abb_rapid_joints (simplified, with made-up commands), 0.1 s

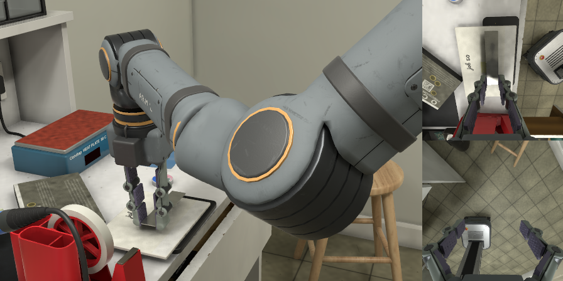R joints 51 0 55 0 -105 0, 641 -216 129, 0 0 -100, 0 -100 0, 106. L joints 13 40 83 43 -94 -48, 488 437 43, 6 -6 -100, -69 -72 0, 23. Torso joints 707. Camera -163 602 424, 86 -34 -38, -38 -93 -2
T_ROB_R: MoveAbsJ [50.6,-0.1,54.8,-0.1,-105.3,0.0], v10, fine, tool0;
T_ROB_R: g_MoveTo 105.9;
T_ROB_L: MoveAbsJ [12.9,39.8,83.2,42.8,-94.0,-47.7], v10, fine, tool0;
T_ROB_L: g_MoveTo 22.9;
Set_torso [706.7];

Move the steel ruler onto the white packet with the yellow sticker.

T_ROB_L: MoveAbsJ [12.7,39.2,82.5,42.2,-93.2,-48.2], v30, fine, tool0;
T_ROB_L: g_MoveTo 17.0;
